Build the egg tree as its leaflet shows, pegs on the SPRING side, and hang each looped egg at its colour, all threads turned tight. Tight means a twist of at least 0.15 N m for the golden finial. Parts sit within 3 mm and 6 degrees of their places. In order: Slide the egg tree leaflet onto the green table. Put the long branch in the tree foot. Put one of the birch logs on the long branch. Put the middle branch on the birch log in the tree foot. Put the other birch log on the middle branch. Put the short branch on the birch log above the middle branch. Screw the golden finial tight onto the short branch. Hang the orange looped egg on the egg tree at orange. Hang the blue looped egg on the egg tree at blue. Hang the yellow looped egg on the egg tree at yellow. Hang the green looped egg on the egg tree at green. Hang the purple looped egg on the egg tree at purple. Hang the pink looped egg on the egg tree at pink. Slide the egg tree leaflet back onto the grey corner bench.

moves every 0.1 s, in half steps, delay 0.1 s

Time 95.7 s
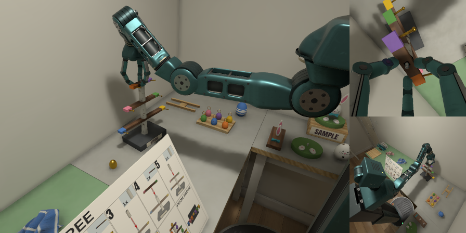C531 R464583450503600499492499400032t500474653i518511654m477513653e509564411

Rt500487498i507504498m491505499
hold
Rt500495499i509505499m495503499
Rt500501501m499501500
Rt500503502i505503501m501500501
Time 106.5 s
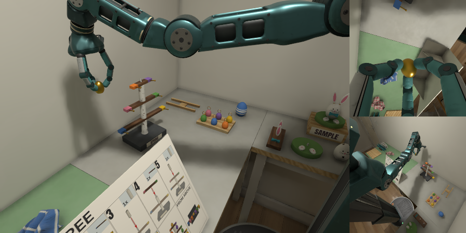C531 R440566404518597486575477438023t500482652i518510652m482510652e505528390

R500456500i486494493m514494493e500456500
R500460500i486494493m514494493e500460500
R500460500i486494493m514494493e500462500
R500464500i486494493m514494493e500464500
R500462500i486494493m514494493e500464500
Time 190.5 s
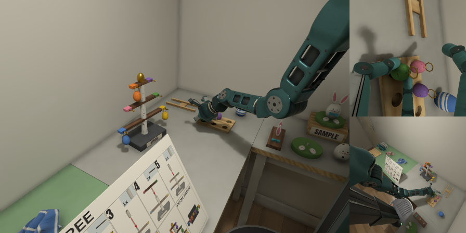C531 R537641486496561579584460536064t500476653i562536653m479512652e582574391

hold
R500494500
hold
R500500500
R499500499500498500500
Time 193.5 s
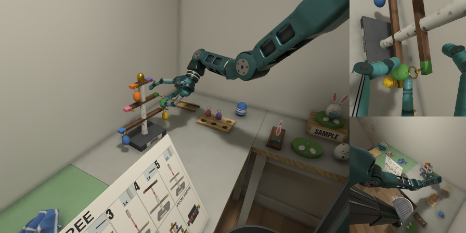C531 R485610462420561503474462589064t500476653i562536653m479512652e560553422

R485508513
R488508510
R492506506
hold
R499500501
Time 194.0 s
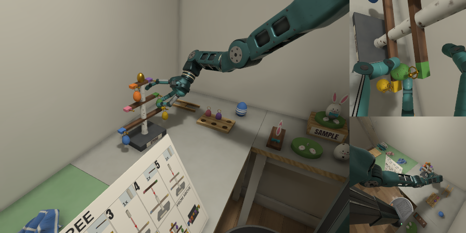C531 R482612465421561503474462589064t500476653i562536653m479512652e556547426

hold
hold
Rt500488500m492505500
Rt500488499
Rt500489498m492505499
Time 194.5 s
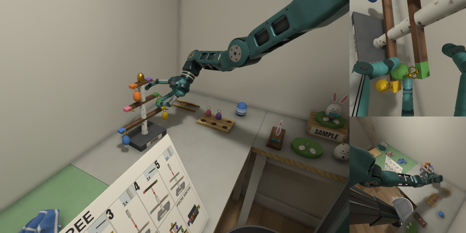C531 R482612465421561503474462589065t500474653i562536653m479512652e556547427

Rt500495499m495503500
Rt500502500m499500500
Rt500504502m501499501
Rt500505501
hold
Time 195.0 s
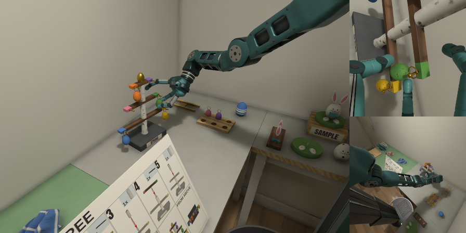C531 R482612465421561503474462589075t500466652i562536653m472516652e556547427

hold
hold
R517496499
R534492499
R547490497
R554490498501502501500
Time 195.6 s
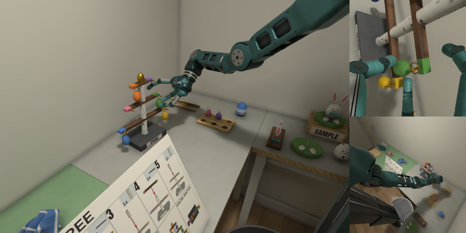C531 R485611465421561503474462589073t500469652i562536653m473516653e559551424

R564502505503516503500
R571518512506534505500
R575530513509550505500
R574534512509562505500
R575532510509566505500
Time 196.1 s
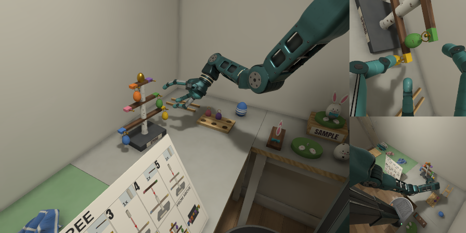C531 R503613468422558524496458591073t500469652i562536653m473516653e574566410

R580532509510568504500
R582534509511568500500
R585536511511568497500
R588536511513568498500
R588536511513566498500
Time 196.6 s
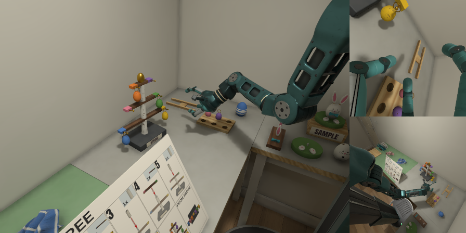C531 R528623472456552573553450568073t500469652i562536653m473516653e588576380

R588536508513566504500
R585534509514564508500
R580536509515560514500
R568536515516550518500
R546532521512534514500
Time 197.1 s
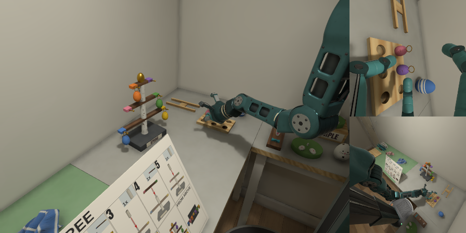C531 R551632476501541591584450521073t500469652i562536653m473516653e592576371

R525524523506518505500
R509512517
R503506506
hold
hold
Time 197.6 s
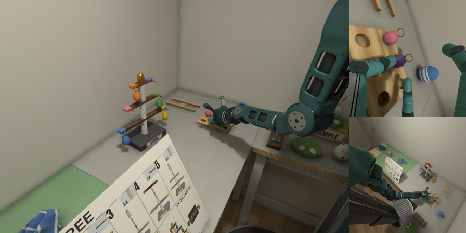C531 R557636479510537592588453509073t500469652i562536653m473516653e590576374

R500508514
R501518531
R503524538
R503524535
R504520531
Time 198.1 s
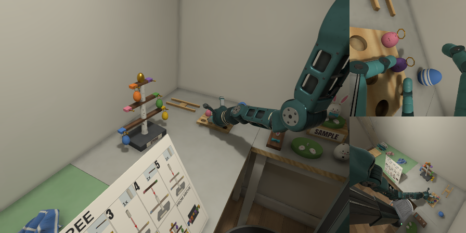C531 R557639484510537592588453509073t500469652i562536653m473516653e588576380

R504516525
R503510514
hold
R500500500
hold
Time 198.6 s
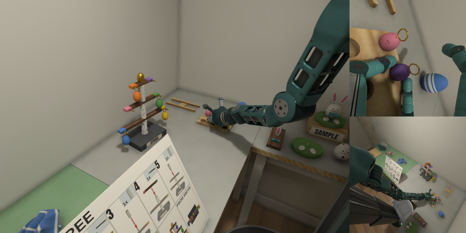C531 R558643490510537592588453509073t500469652i562536653m473516653e585575387

Rt500508500m507496500
hold
hold
Rt500503500
Rt500504500m505497499
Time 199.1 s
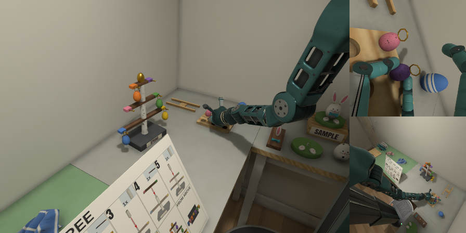C531 R558643490510537592588453509066t500475653i562536653m477513653e585575387

Rt500505499m506496498
Rt500507499m508495497
Rt500507497m509495496
Rt500508497m510494495
Rt500507496m511493495
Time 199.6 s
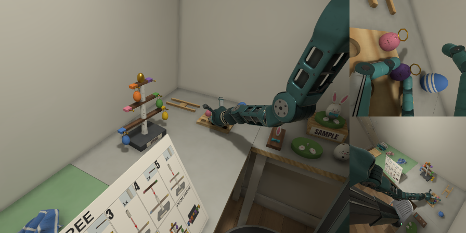C531 R558643490510537592588453509064t500476653i562536653m478513653e585575387

hold
hold
hold
R499488501
R499478501
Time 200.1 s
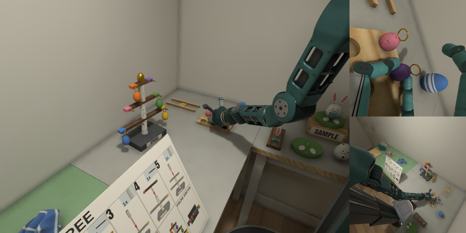C531 R558643490510537592588453509064t500476652i562536653m479512653e586575387

R499474499
R500476500
R500486500
R500494500501500501500
R500500500
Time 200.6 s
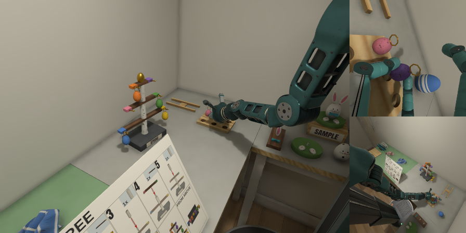C531 R558637490510537592588453509064t500476652i562536653m479512653e587575384

hold
hold
R487488491499488499500
R471478481497476497500
R455464472496464496500
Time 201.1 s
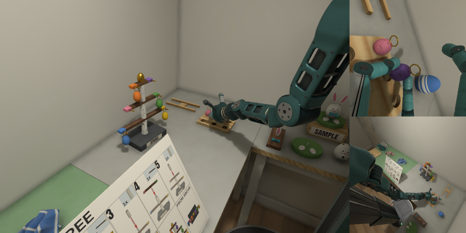C531 R556636489507537592588453512064t500476652i562536653m479512653e587576383

R441452464496454493500
R432446458496450493500
R428444457497448494500
R425444457498448496500
R422444460500448497500
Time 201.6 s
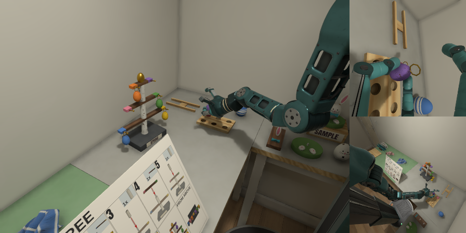C531 R538623478468542585570450551064t500476652i562536653m479512653e589576377

R421444462499450499500
R420444463500452500500
R420446463500454500500
R421446462500456503500
R424442461499458504500
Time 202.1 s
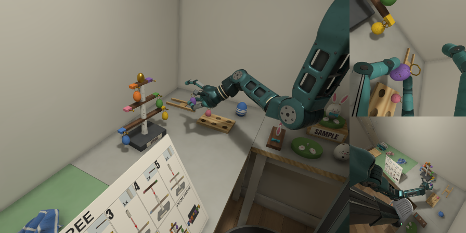C531 R518610468438543566544449574064t500476652i562536653m479512653e587576382

R426442459499456504500
R426442456499456504500
R429442456499458504500
R431446460500462506500
R434452465500466506500
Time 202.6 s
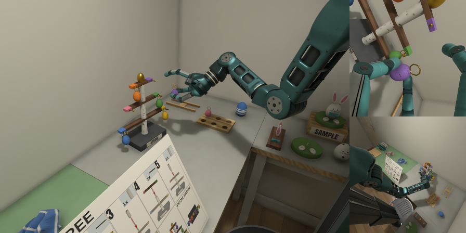C531 R498594455416541537514451586064t500476652i562536653m479512653e580573392

R446468479500474503500
R462484494500484503500
R480494501
hold
R500500500500500500500
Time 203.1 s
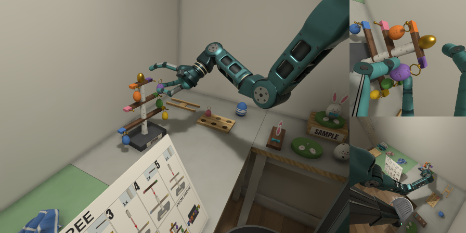C531 R485587450409538520498451587064t500476652i562536653m479512653e573570400

hold
R497500503
R489504512
R479510519499498499500
R475510521
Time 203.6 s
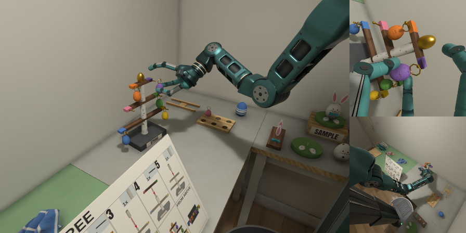C531 R484587451409538519498451587064t500476652i562536653m479512653e572569401

R477506519
R479506516
R482508513
R486508512
R489508509
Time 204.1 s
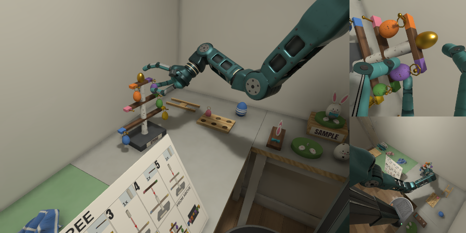C531 R478589456409538518497451587064t500476652i562536653m479512653e567565406

R493504507
hold
hold
R501500499
hold
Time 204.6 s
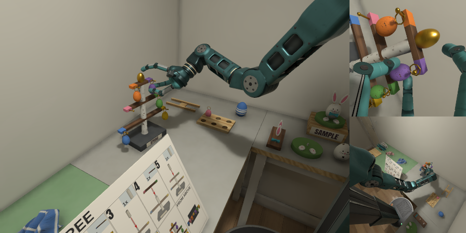C531 R476590457410538518497451587064t500476652i562536653m479512653e566564408

hold
Rt500490500m492505500
Rt500486499m492505499
Rt500487499
Rt500495500m495503500
Rt500503501m500500501
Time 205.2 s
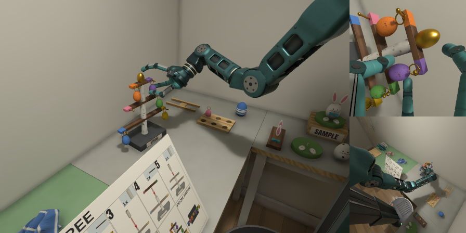C531 R476590457410538518497451587076t500464652i562536653m473516652e566564408

Rt500506501
hold
hold
hold
hold
R517496497
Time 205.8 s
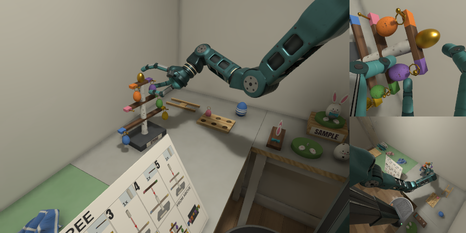C531 R476590457410538518497451587074t500469652i562536653m472516653e566564408

R535492492
R549488491
R556490493500502500500
R565508504497516497500
R571528517494532495500
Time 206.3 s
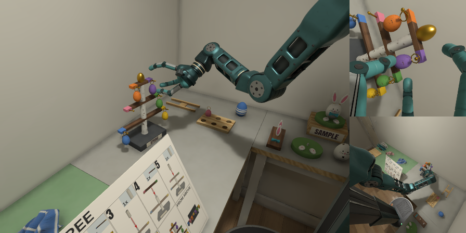C531 R486588455410539519498451587074t500469652i562536653m472516653e571568404

R576546530491546492500
R573556539491556489500
R574560541491558489500
R574560541491558492500
R574558541493558493500
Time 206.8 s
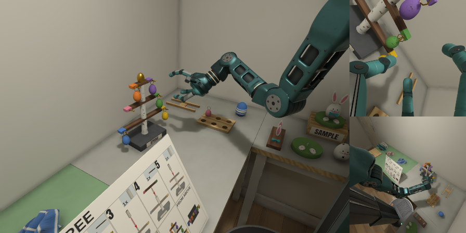C531 R506601464428548550530456585074t500469652i562536653m472516653e582574391

R574558541493558490500
R575558540493556490500
R576558541493556493500
R576558541491558495500
R574556541491556497500
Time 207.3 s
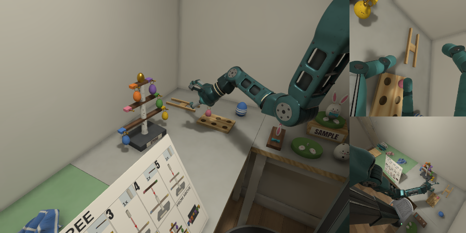C531 R530618478470557576570459558074t500469652i562536653m472516653e586575384

R568558542493552499500
R555556541494544500500
R535546536497528500500
R518534528499512499500
R506518514499504499500
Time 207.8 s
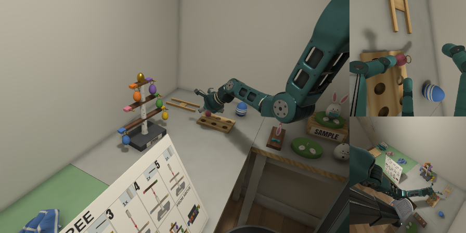C531 R545632488500561579587461530074t500469652i562536653m472516653e584574389

R502504504
hold
hold
R500514511
R499526524
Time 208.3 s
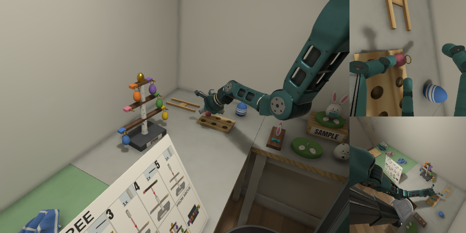C531 R545634489501562579587460530074t500469652i562536653m472516653e584574390

R498530531
R500530530
R501528525
R501522520
R500512511
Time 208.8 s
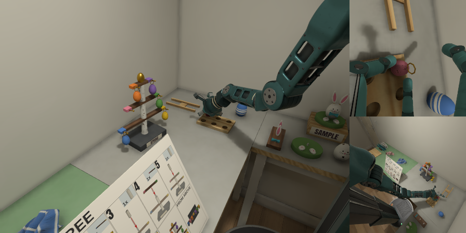C531 R545642497501562579587460530074t500469652i562536653m472516653e580570402

hold
hold
R500500500
hold
Rt500508500m507496500
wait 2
